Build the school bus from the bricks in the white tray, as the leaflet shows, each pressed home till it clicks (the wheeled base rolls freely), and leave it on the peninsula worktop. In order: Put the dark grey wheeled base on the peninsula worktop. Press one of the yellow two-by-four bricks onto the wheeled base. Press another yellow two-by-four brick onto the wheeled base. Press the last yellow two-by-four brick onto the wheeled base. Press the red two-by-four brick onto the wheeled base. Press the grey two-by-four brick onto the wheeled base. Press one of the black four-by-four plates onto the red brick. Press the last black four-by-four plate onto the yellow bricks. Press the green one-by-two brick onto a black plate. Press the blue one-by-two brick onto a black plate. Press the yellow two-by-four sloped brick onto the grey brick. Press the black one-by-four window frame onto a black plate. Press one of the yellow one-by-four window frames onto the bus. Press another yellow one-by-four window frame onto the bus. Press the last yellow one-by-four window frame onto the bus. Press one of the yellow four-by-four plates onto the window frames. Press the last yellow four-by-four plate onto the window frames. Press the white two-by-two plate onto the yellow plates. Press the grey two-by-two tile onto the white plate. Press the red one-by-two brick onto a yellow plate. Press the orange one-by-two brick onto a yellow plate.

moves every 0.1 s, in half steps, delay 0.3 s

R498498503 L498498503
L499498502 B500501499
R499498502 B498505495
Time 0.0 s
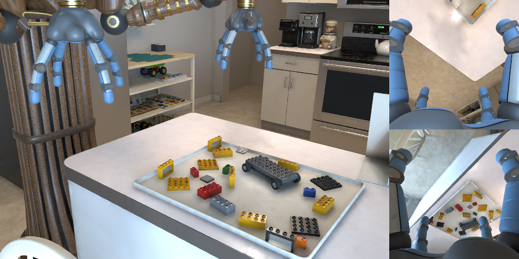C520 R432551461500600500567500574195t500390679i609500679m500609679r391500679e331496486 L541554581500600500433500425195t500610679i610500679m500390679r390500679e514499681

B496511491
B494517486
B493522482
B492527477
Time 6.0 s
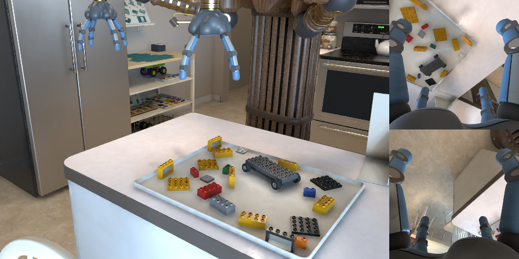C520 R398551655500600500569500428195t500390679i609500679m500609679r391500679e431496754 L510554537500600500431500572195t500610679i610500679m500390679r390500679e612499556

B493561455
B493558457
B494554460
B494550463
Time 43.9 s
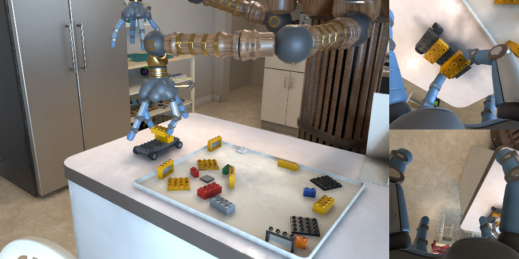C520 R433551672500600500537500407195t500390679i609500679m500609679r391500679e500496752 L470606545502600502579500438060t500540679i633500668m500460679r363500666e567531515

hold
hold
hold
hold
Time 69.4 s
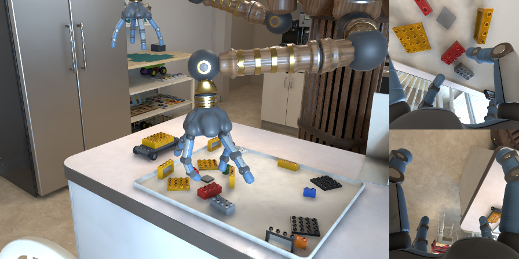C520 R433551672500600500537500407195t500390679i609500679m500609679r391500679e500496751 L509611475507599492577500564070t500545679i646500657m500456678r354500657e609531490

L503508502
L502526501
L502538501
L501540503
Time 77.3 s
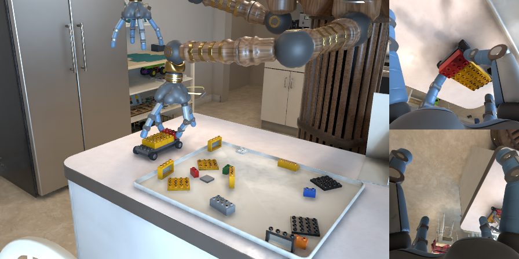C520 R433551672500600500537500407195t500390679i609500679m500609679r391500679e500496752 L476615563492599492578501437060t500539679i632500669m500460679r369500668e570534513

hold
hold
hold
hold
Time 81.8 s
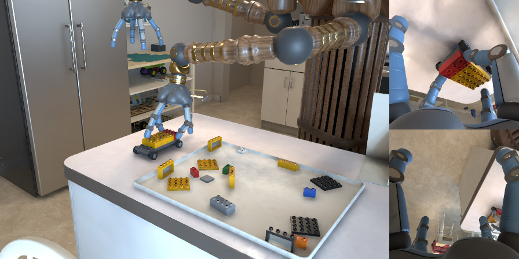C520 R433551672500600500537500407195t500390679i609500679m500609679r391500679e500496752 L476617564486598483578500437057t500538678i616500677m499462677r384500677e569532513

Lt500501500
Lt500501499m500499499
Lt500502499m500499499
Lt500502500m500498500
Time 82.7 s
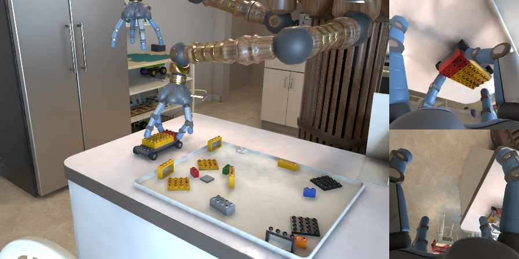C520 R433551672500600500537500407195t500390679i609500679m500609679r391500679e500496752 L476617563486598483578500437065t500543678i616500677m499458678r384500677e569531513

Lr486500489
L503492499i509500492r489500491
L503472499i506500495r493500495
L507454490t500502500m501498500r496500497
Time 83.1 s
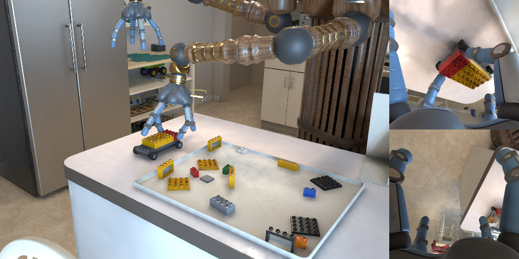C520 R433551672500600500537500407195t500390679i609500679m500609679r391500679e500496752 L476617563486598483578500437070t500545679i636500666m499456678r367500667e569531513

L517450463503502499500e523476479
L528460435505504496500e542480465
L535480413505504496500m500499500r499500499e553494458
L537496403505504496500e559504457
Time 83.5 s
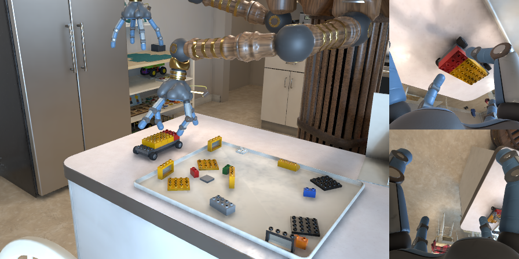C520 R433551672500600500537500407195t500390679i609500679m500609679r391500679e500496752 L477612563486598483578500437071t500546679i645500658m500455679r355500658e570529512

L538502401506504494500e559508460
L539500404506504494500e556508465
L539500404506506494500e553508470
L539500404506506494500e551506473
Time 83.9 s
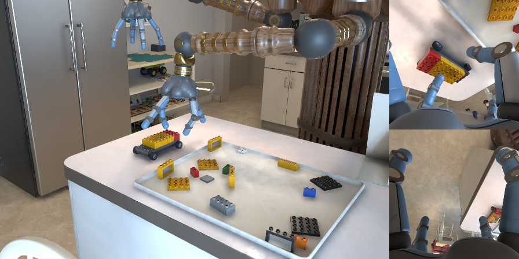C520 R433551672500600500537500407195t500390679i609500679m500609679r391500679e500496752 L483607545488598487576501435074t500547679i646500658m500453679r354500658e582526503

L538498401503504495500e546504477
L540500402503504495500e541504481
L539500404503504495500e536504485
L539500404503504495500e532506487
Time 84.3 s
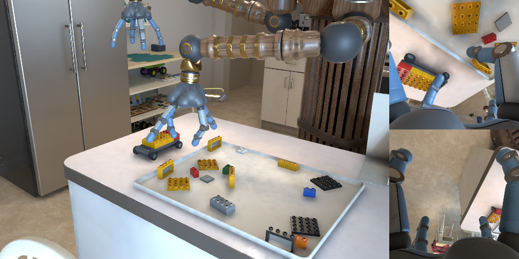C520 R433551672500600500537500407195t500390679i609500679m500609679r391500679e500496752 L491607524492599493573501431074t500547679i646500658m500453679r354500657e596527495

L538500405504504493500e530508491
L539500404504504493500e522506493
L538498405503506495500e518506495
L539500404503506495500e509506497
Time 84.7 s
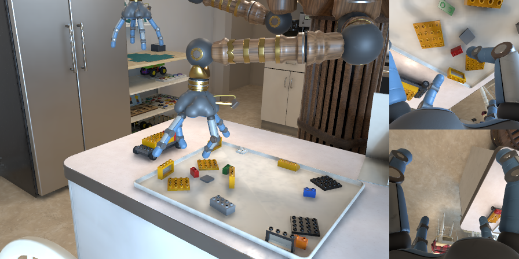C520 R433551672500600500537500407195t500390679i609500679m500609679r391500679e500496752 L499607505495600495570500429074t500547679i646500658m500453679r354500657e607527491

L538500405503504495500e506506499
L538500405503504495500e497504501
L536500409503504495500
L532504418503504495500
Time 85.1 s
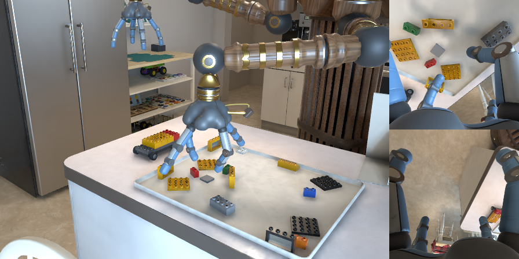C520 R433551672500600500537500407195t500390679i609500679m500609679r391500679e500496751 L507608483499600500567500426074t500547679i646500658m500453679r354500657e613528489

L523516446
L513520473
L507510490497500498500
L502500501
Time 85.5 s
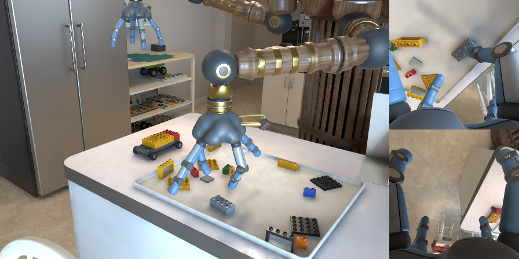C520 R433551672500600500537500407195t500390679i609500679m500609679r391500679e500496751 L516608460504600505564501423074t500547679i646500658m500453679r354500657e613530489

hold
L501498503
L502504501
L502520501
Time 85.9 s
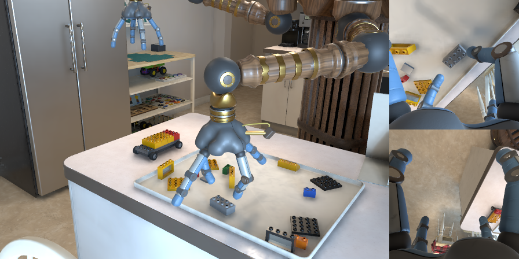C520 R433551672500600500537500407195t500390679i609500679m500609679r391500679e500496751 L517611456505600504564500423074t500547679i646500658m500453679r354500657e612532489

L502534504e487520506
L502540504e487518506
L502536501
L502530501
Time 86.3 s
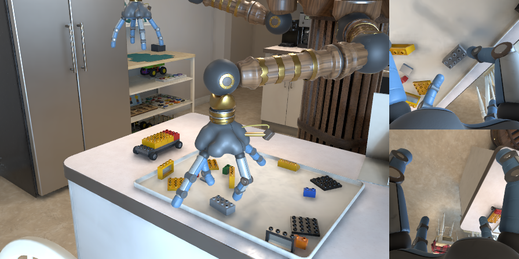C520 R433551672500600500537500407195t500390679i609500679m500609679r391500679e500496751 L517613456505600504564500423074t500547679i646500658m500453679r354500657e612533489

L503518502
L502508504
L501500503
Lt500498500m500501500
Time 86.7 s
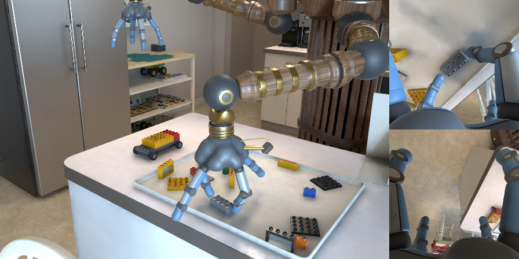C520 R433551672500600500537500407195t500390679i609500679m500609679r391500679e500496751 L517622456505600504564500423074t500547679i646500658m500453679r354500657e611537490

Lt500493500m500506500
Lt500488500m500512500
Lt500497499m500503499r501500501
Lt500497498i495500505m500505498r506500505
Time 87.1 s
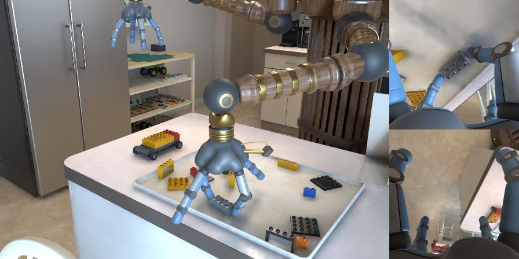C520 R433551672500600500537500407195t500390679i609500679m500609679r391500679e500496751 L517623456505600504564500423074t500547679i646500658m500453679r354500657e611537490

Lt500495498i493500506m500506498r508500506
Li493500506r508500506
Li495500504r506500505
Li496500503r504500503
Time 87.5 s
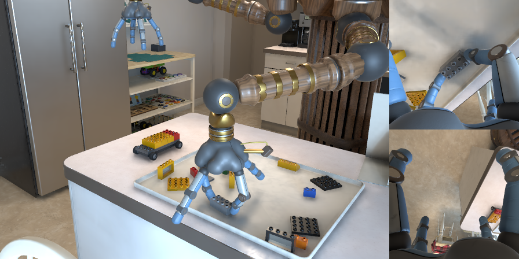C520 R433551672500600500537500407195t500390679i609500679m500609679r391500679e500496751 L517623456505600504564500423061t500540679i645500659m500459678r356500659e611537490

Lr505500504
hold
Li498500501
hold
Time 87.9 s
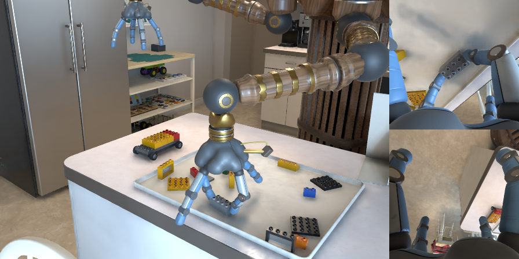C520 R433551672500600500537500407195t500390679i609500679m500609679r391500679e500496751 L517623456505600504564500423060t500539679i637500665m500459679r364500666e611537490

Li497500502
L501496506
hold
hold
L503476502
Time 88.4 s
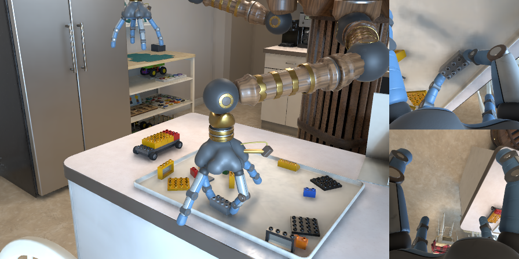C520 R433551672500600500537500407195t500390679i609500679m500609679r391500679e500496751 L517623456505600504564500423060t500539679i634500667m500459679r368500668e611537490

L502452504
L499424504e494462501
L493412515e484454502
L469432544500498500500e470466509
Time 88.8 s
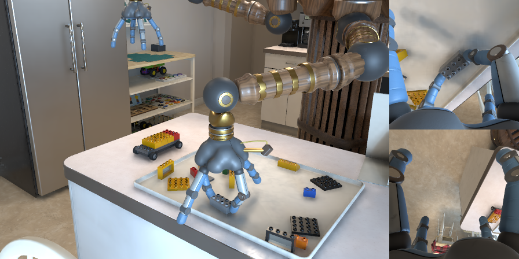C520 R433551672500600500537500407195t500390679i609500679m500609679r391500679e500496751 L517623457505600504564500423060t500539679i632500668m500459679r368500668e612537490

L446468575500494500500e452488514
L435490589501494498500e441498521
L433500592501494498500e436508525
L433500592502494501500e431506525
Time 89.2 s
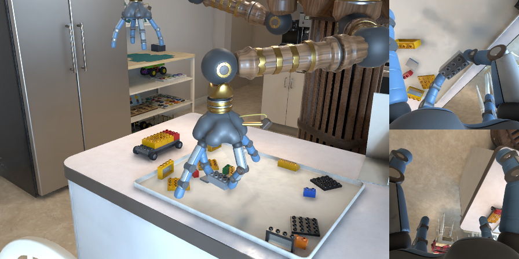C520 R433551672500600500537500407195t500390679i609500679m500609679r391500679e500496751 L516607459505600503564500423060t500539679i632500668m500459679r368500668e611528490

L436500592502494501500e435506530
L437498590502494501500e429508532
L435498589500494500500e426506537
Re494510491 L434502591500494500500e425510542
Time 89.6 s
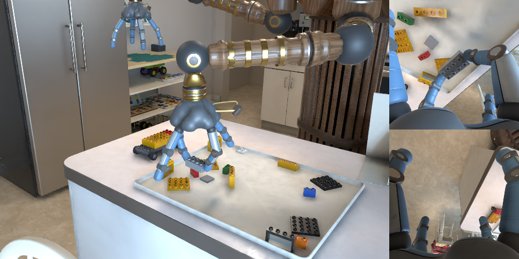C520 R433551672500600500537500407195t500390679i609500679m500609679r391500679e500496751 L499605480505600504568500427060t500539679i632500668m500459679r368500668e600527494

L434498591502494501500e423506545
L435498589502494501500
L437502590500494500500
L437500590500494500500e425506561
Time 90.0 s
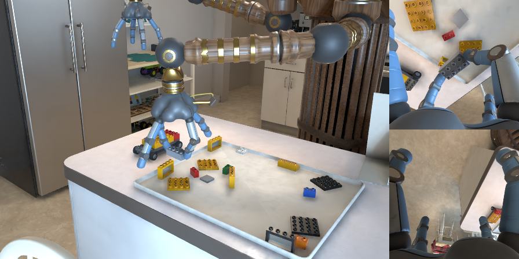C520 R433551672500600500537500407195t500390679i609500679m500609679r391500679e500497752 L484606500505600505572500430060t500539679i632500668m500459679r368500668e586528501

Re495498490 L438500588502494501500e424504565
L438500584501494503500e428508567
L444504578499496502500e434510569
L461514556499496502500
